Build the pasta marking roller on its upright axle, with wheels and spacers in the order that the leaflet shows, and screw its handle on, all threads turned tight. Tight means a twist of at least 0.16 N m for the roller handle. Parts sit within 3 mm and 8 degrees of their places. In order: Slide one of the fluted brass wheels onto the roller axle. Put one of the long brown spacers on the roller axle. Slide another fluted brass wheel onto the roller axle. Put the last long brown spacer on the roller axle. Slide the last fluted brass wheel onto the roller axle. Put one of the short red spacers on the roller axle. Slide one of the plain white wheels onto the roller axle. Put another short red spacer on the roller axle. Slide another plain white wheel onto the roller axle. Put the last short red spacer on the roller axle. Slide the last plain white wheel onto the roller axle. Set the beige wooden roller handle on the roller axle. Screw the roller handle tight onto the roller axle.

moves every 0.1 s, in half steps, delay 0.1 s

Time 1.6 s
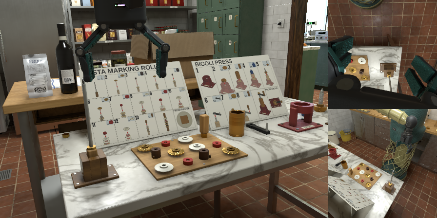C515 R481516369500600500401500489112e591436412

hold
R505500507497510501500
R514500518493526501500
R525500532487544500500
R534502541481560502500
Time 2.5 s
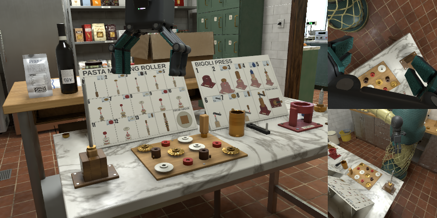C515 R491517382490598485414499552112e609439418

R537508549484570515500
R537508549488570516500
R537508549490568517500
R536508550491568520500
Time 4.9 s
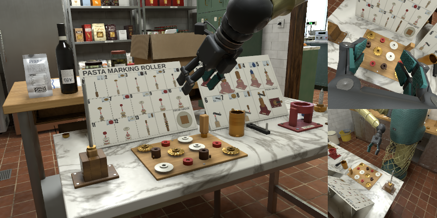C515 R518530427462571560585500553066e649443420

R437552552
R437554552
R440556551
R442556552
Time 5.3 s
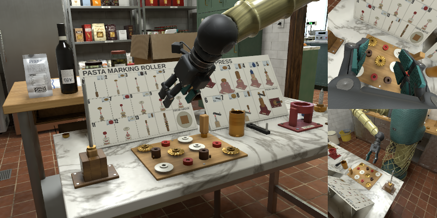C515 R504542439463571560585500553065e636452424

R443560550
R442562548
R445564547
R447566546
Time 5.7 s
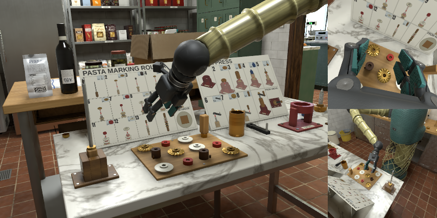C515 R491555450463571560585500553065e624463426

R451568543
R452570539
R462560533
R474544523
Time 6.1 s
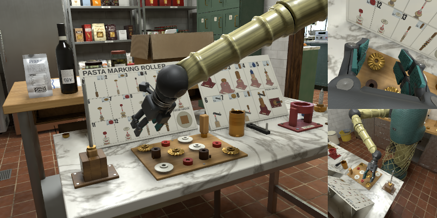C515 R481570459463571560585500553065e612475427

R486524511
hold
hold
hold
R502518501
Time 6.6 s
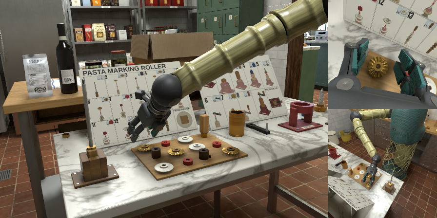C515 R478575461462571560585500553065e608481426

R502534501
R501540498
R500532500
R500520500
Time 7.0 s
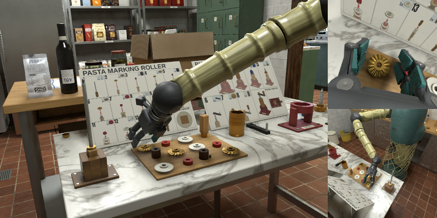C515 R478581461462571560585500553065e607485426

hold
hold
R501500498500500500480
hold
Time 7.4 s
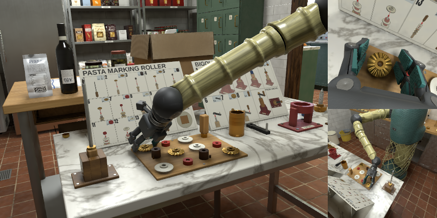C515 R478583461462571560585500553065e607487426

R500500500
hold
R500496500
R500478500
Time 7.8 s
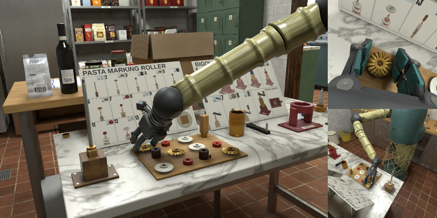C515 R478583461462571560585500553052e607487426

R497454496500500500490
R492434485
R484422473
R479412461
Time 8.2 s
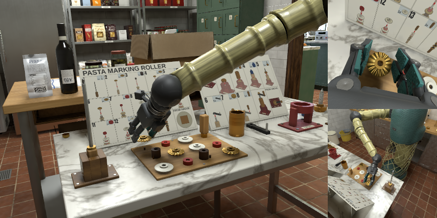C515 R477572459462571560585500553052e608481426

R474406457
R472406451
R470406450
R470404450
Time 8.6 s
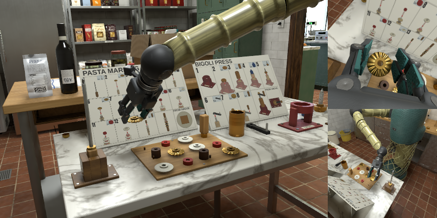C515 R472552449462571560585500553052e605468425

R471404449
R471406449
R471408449
R470410448
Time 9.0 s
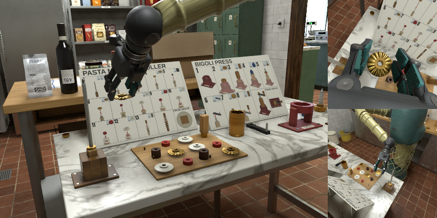C515 R466532438462571560585500553052e601454421

R467410444
R465414439
R464424436
R465454439
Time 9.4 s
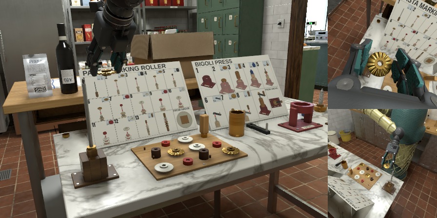C515 R459513425462571560585500553052e595443416

R468484442
R470510450
R479518461
R489514477
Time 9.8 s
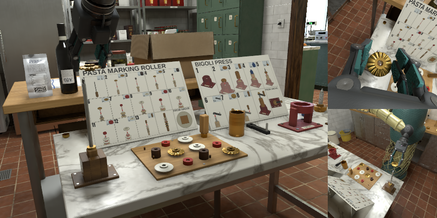C515 R452510413463571560585500553052e586439412

R497504492
hold
hold
R490502515
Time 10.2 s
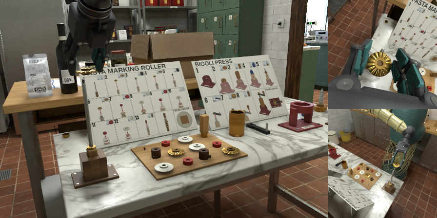C515 R451512412462571560585500553052e584440411

R482504533
R476506546
R476508546
R485510531
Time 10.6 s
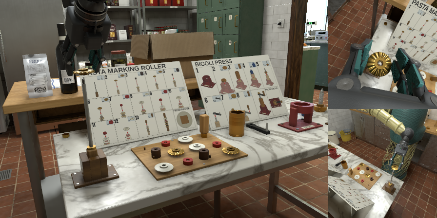C515 R447513419463571560585500553052e582442411

R494512513
R501512503
R500512500
R500514500
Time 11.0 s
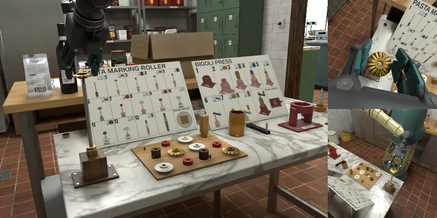C515 R445516422462571560585500553052e581445412

R501518498
R501530498
R500548500
R500572500
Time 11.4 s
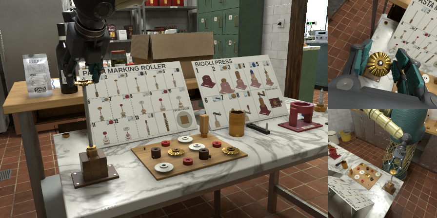C515 R445521422462571560585500553052e580447412

R500590500
R501598498
R501602498
R500600500
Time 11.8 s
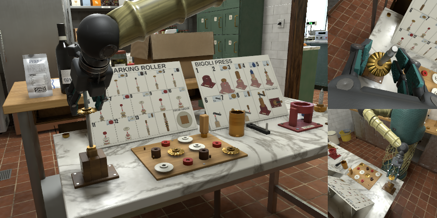C515 R445541422462571560585500553052e577457414

R500594500
R501574498
R501550498
R503526499
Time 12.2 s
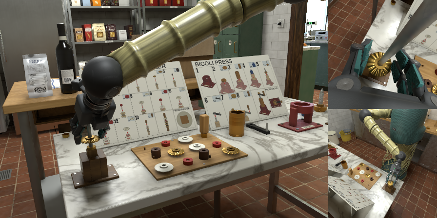C515 R445560422462571560585500553052e574469414

R503508499500500500513
hold
R500500500
hold
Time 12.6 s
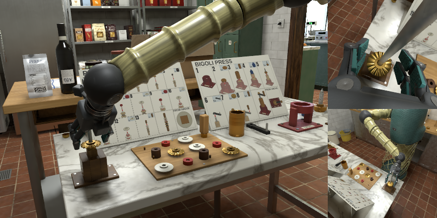C515 R445562422462571560585500553065e574472414

R502498496
R512492479
R526486459
R537486440500504500500e507474499
R544492435500508500500e504476497
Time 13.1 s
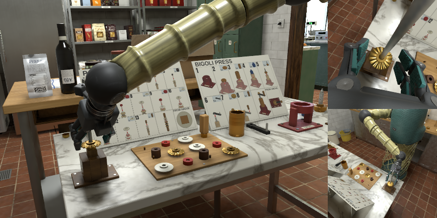C515 R448561418462571560585500553066e575470415

R550500455501510498500e510488503
R555508491501514498500
R561518529498520499500
R565524560498524499500
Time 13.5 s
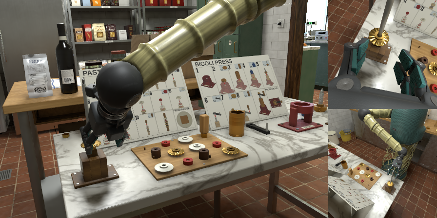C515 R459560409467570563588500547066e578467416

R561526576500526500500
R559526581500530500475
R555528579500530500500
R555528579501526498500
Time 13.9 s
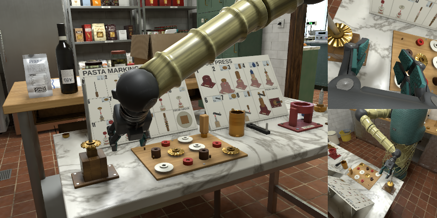C515 R473566424479571568596501529061e586470420

R555528579501522498500
R552528576500520500500
R541524557500514500500
R528516540
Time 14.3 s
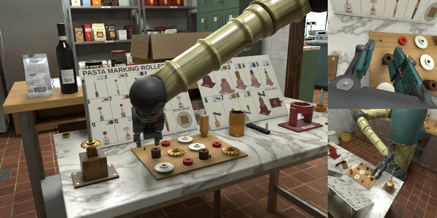C515 R484572441492571570599500511041e593475422

R513506519500502500500
hold
R500500500
hold
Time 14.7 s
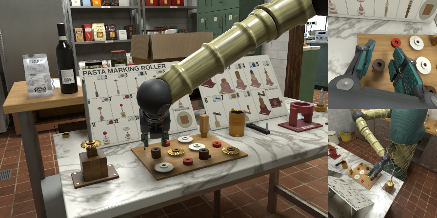C515 R488574447494571570600500508041e596476423

R500502500
R500516500
R502532501
R502538501
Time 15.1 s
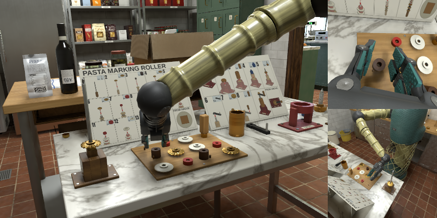C515 R488577447494571570600500508041e596477423

R500534500
R501522498
hold
hold
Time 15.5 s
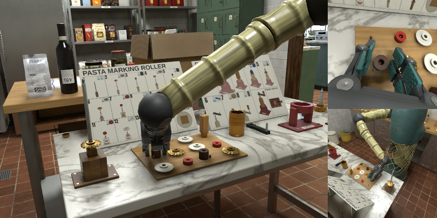C515 R489583447494571570600500508041e595482423

R500500500500500500481
hold
hold
hold
R500496500
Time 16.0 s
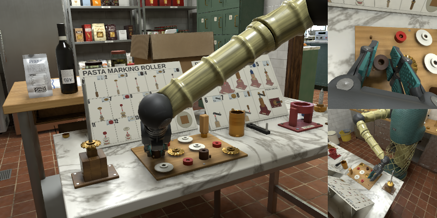C515 R489583447494571570600500508029e595482423

R498480499
R496460498500500500490
R490442493500498500500
R481428489500496500500e494448495
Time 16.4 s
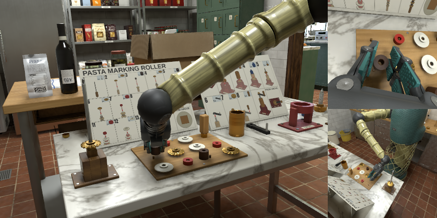C515 R488579447494571570600500508028e596480423

R470416484500492500500e495440493
R462408477500488500500
R459406474500482500500
R458404476500480500500
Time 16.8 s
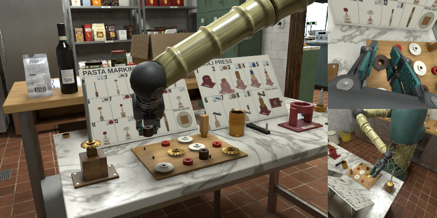C515 R482561443490571570599500514028e595468422

R458404478500478500500
R456404477500476500500
R457408475500476500500
R457408475500476500500
